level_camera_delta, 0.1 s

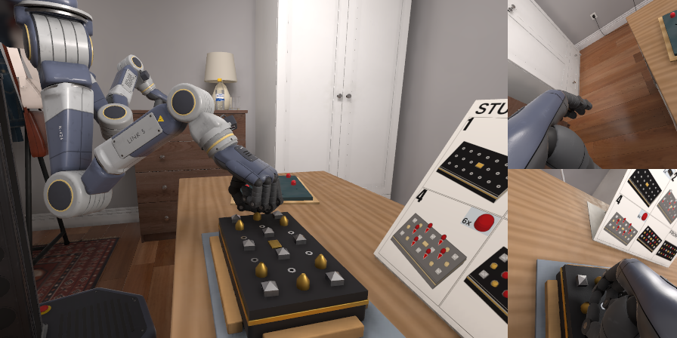R 8 193 485, 3 100 -1, 94 -3 -34, 0, tips 18 39 102, 20 50 103, 7 44 69, -10 40 61, -21 39 56. L -339 54 1106, 1 100 -1, -85 1 -52, 96, tips 15 12 123, 21 -106 124, 4 -106 125, -13 -107 122, -28 -104 102. Base. Camera 248, 0 21 98, 100 0 0

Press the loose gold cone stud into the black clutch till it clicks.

R499524501501500504501t500495504i498509504m500500502r500500503l500500502 L502500499500500500500 B500500500
